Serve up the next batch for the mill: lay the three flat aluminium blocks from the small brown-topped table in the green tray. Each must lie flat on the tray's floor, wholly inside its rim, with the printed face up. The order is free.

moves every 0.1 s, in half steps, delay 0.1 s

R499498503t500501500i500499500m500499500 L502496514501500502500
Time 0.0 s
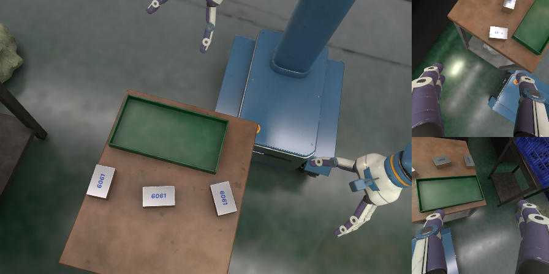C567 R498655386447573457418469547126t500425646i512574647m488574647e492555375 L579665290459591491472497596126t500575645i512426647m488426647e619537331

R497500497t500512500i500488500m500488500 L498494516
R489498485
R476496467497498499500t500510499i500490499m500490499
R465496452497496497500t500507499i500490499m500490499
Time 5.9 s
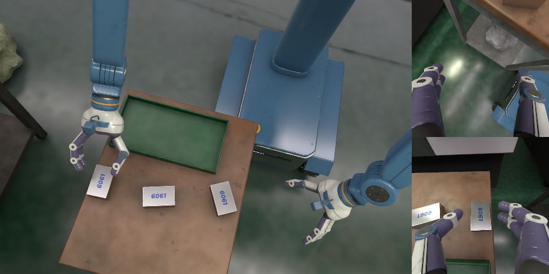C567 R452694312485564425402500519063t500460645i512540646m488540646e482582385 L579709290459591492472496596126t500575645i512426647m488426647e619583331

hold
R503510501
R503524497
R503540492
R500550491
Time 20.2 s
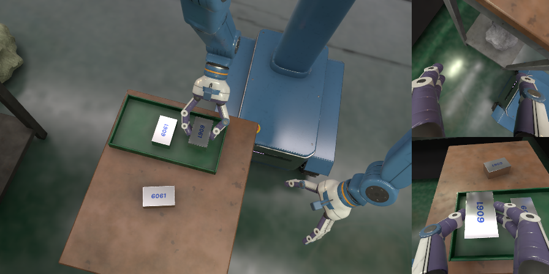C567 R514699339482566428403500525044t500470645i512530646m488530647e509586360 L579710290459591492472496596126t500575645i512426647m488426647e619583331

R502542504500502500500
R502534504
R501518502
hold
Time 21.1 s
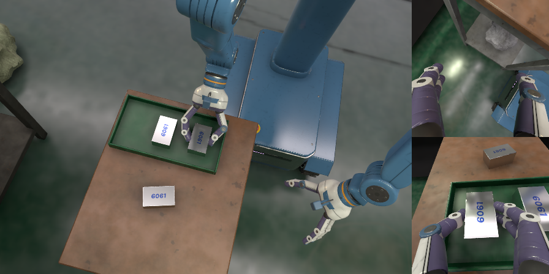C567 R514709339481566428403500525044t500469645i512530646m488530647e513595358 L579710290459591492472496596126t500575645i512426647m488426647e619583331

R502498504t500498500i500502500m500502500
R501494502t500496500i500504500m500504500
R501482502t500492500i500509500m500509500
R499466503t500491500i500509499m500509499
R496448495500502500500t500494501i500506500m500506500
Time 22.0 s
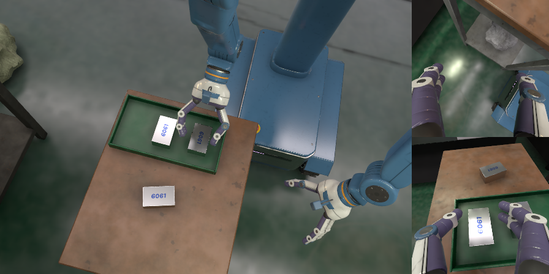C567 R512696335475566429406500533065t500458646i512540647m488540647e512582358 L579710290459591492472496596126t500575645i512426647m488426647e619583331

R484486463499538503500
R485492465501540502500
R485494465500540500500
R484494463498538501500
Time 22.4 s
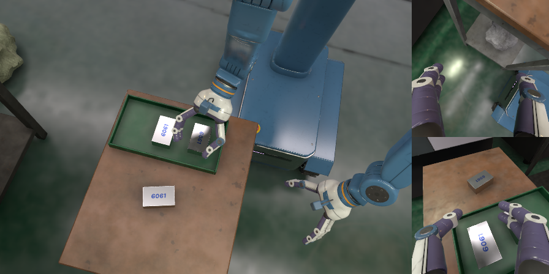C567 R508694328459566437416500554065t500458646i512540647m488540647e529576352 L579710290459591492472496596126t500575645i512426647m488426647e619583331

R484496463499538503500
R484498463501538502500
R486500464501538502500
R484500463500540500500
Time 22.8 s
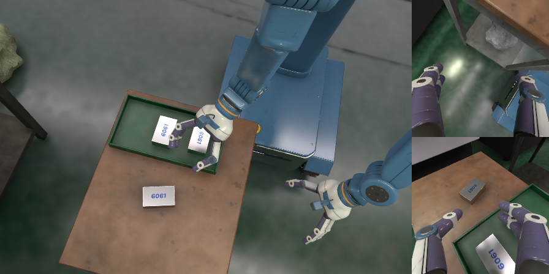C567 R504693320442565452436500577065t500459646i512540647m488540647e541574350 L579710290459591492472496596126t500575645i512426647m488426647e619583331

R485500465500538500500
R482500464498538501500
R483500466499538503500
R482500464501540502500
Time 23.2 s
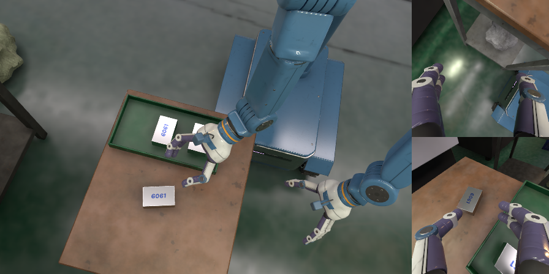C567 R500694312430565469459500591065t500458646i512540647m488540647e546575349 L579710290459591492472496596126t500575645i512426647m488426647e619583331

R482500464500538500500
R481500462500538500500
R479500463498536501500
R483500471500526500500
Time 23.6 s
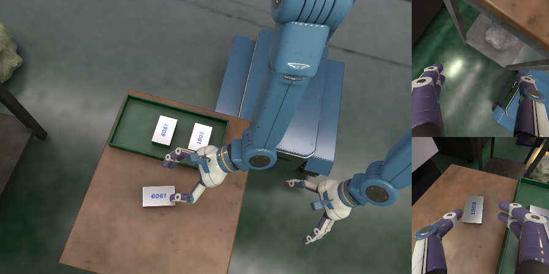C567 R496694303424564489485500599065t500458646i512540647m488540647e546581349 L579710290459591492472496596126t500575645i512426647m488426647e619583331

R486498478500514500500
R492496488
hold
hold
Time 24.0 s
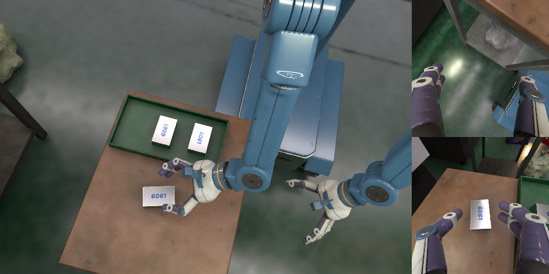C567 R494695299424564496495500600065t500458646i512540647m488540647e543588349 L579710290459591492472496596126t500575645i512426647m488426647e619583331

hold
hold
R500498504
hold
R502498504
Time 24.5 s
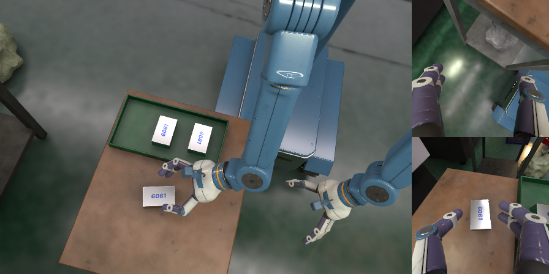C567 R494695299424564496495500600065t500458646i512540647m488540647e543588349 L579710290459591492472496596126t500575645i512426647m488426647e619583331

R502496504
hold
hold
R497508503
R493522503
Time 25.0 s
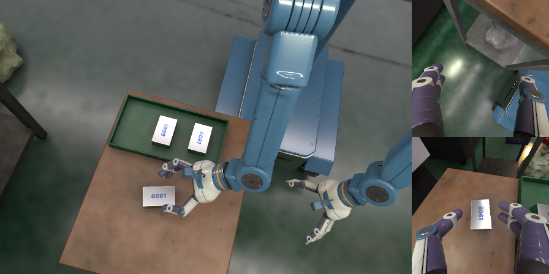C567 R494695299424564496495500600065t500458646i512540647m488540647e543588349 L579710290459591492472496596126t500575645i512426647m488426647e619583331

R488538503
R486548504
R488546508
R491538509
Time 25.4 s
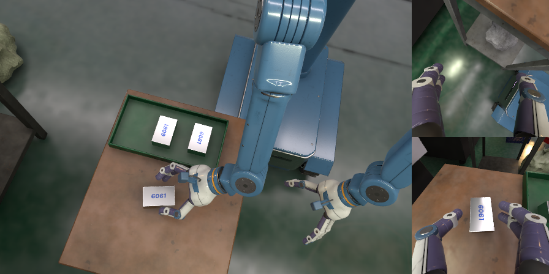C567 R491702298424564496495500600065t500458646i512540647m488540647e541597350 L579710290459591492472496596126t500575645i512426647m488426647e619583331

R494524507
R499514507
R501504508
hold
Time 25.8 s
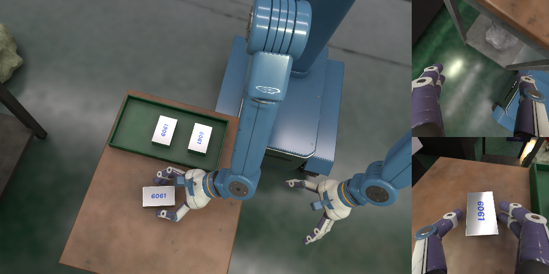C567 R490709298423564496495500600065t500458646i512540647m488540647e540606352 L579710290459591492472496596126t500575645i512426647m488426647e619583331

hold
hold
Rt500512500i500488500m500488500
hold
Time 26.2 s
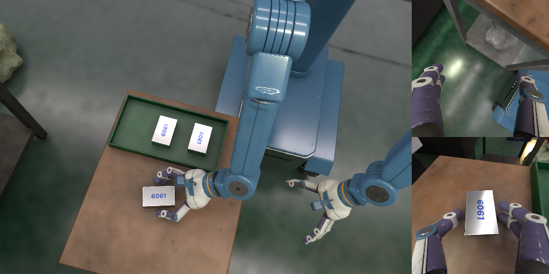C567 R490710298424564496495500600064t500459646i512540647m488540647e540606352 L579710290459591492472496596126t500575645i512426647m488426647e619583331

Rt500512500i500488500m500488500
Rt500504499i500497499m500497499
Rt500515495i500489497m500489497
Rt500527490i500480494m500480494
Rt500532487i500476493m500476493
Ri500476493m500476493
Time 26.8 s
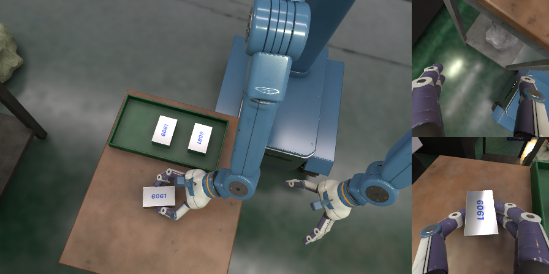C567 R490710298424564496495500600045t500469646i512531647m488531647e540606352 L579710290459591492472496596126t500575645i512426647m488426647e619583331

R501486508t500532487i500474492m500474492
R501472508m500473492
R499454512
R496436519498502501500
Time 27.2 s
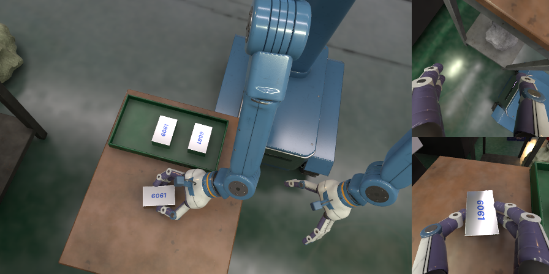C567 R490709298424564496495500600044t500470645i512531646m488531646e540604351 L579710290459591492472496596126t500575645i512426647m488426647e619583331

R489430540498506501500
R479440566500512500500
R472462589500516500500
R467480598500518500500
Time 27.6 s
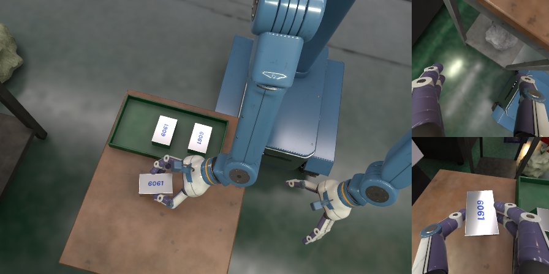C567 R488698303424565497497501600044t500470645i512531646m488531646e539588349 L579710290459591492472496596126t500575645i512426647m488426647e619583331

R466492601501520502500
R467496602501520502500
R465498603501520502500
R465498603501520502500
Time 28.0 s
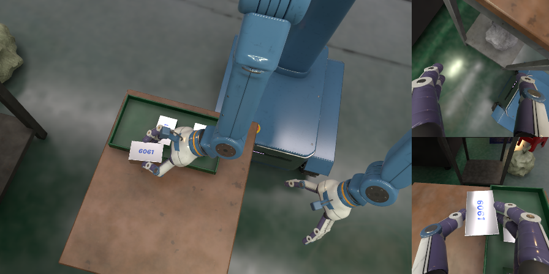C567 R481695324424565507511501599044t500470645i512531646m488531646e532580351 L579710290459591492472496596126t500575645i512426647m488426647e619583331

R470500594501518502500
R473504587500516500500
R478508564500510500500
R486512543
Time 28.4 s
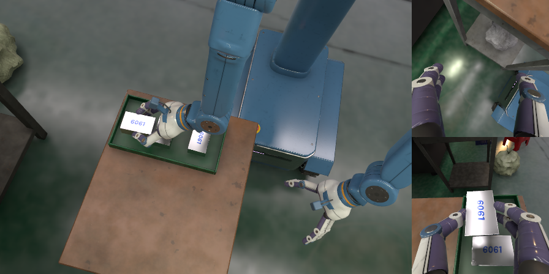C567 R474696343426565517523501597044t500470645i512531646m488531646e523578353 L579710290459591492472496596126t500575645i512426647m488426647e619583331

R494510527
R499504512
hold
hold
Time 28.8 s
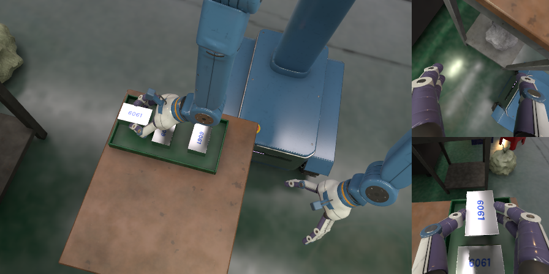C567 R472699349426565518524501597044t500470645i512531646m488531646e520580354 L579710290459591492472496596126t500575645i512426647m488426647e619583331

hold
hold
hold
R501494506
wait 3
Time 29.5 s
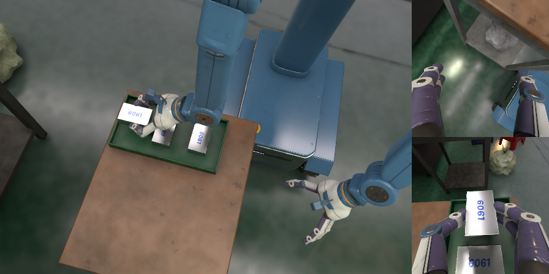C567 R472699349426565518524501597044t500470645i512531646m488531646e520580354 L579710290459591492472496596126t500575645i512426647m488426647e619583331

R502512504501502502500
R503528501
R503540501500502500500
R501542502
R500530504
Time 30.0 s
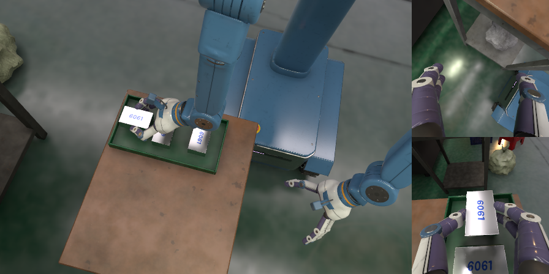C567 R472703348426564519525500597044t500470645i512531646m488531646e521586354 L579710290459591492472496596126t500575645i512426647m488426647e619583331

R500516504
R502504504
hold
hold
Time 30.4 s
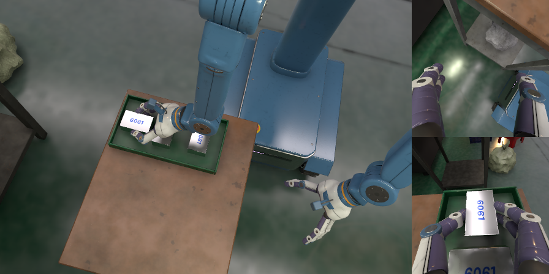C567 R472709348426564520526500597044t500470645i512531646m488531646e521591354 L579710290459591492472496596126t500575645i512426647m488426647e619583331

hold
Rt500516496i500486497m500486497
Rt500499500i500499500m500499500
R500498504t500498500i500502500m500502500
R500494504t500497500i500504500m500504500
R500480504t500490500i500510500m500510500
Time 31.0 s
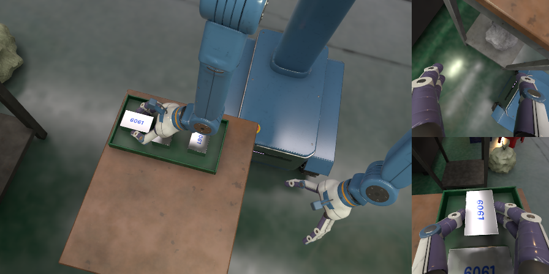C567 R472709348426565520526500597047t500468645i512532647m488532647e521591354 L579710290459591492472496596126t500575645i512426647m488426647e619583331

R501462506t500478500i500520500m500521500
R501440508t500482500i500516500m500516500
R504422509t500490500m500509500
R511412515i500502500
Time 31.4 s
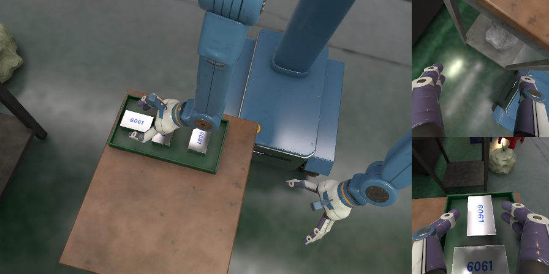C567 R473702349426565519526501597081t500450646i512548647m488549647e520584354 L579710290459591492472496596126t500575645i512426647m488426647e619583331

R518410525
R525420532
R529430535
R527446532
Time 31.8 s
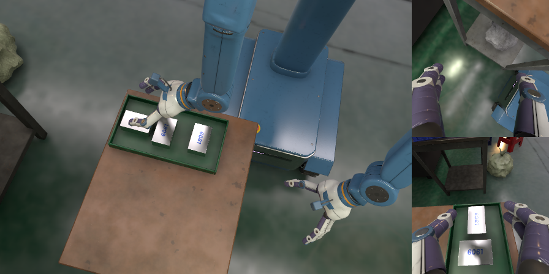C567 R476685352426565519525501597085t500448646i512550647m488551647e521566356 L579710290459591492472496596126t500575645i512426647m488426647e619583331

R518464525
R508482514
hold
hold
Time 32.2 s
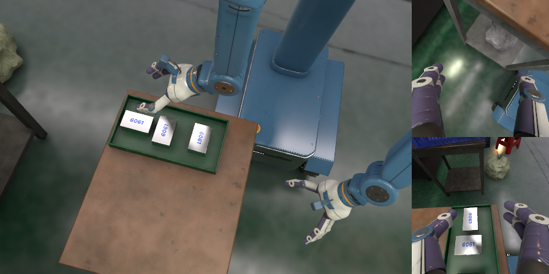C567 R480677357426565519526501597085t500448646i512550647m488551647e524558358 L579710290459591492472496596126t500575645i512426647m488426647e619583331

hold
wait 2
R500500504
hold
hold
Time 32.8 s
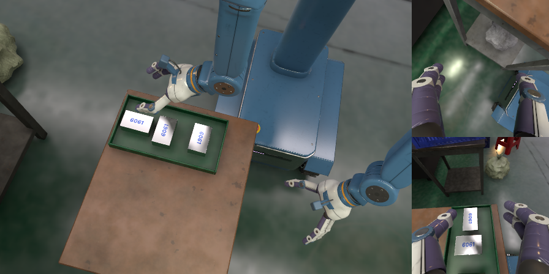C567 R480677357426565519526500597085t500448646i512550647m488551647e524558357 L579710290459591492472496596126t500575645i512426647m488426647e619583331

hold
hold
hold
hold
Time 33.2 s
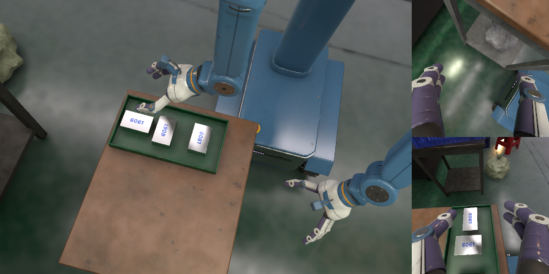C567 R480678357426565519526500597085t500448646i512550647m488551647e524558357 L579710290459591492472496596126t500575645i512426647m488426647e619583331

hold
hold
hold
hold
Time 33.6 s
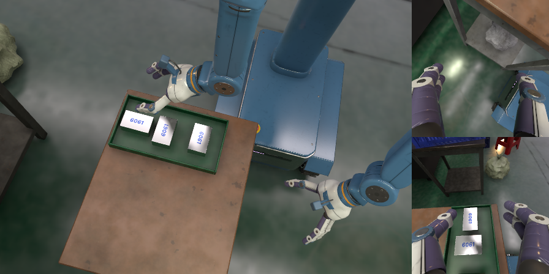C567 R480678357426565519526500597085t500448646i512550647m488551647e524558357 L579710290459591492472496596126t500575645i512426647m488426647e619583331

done
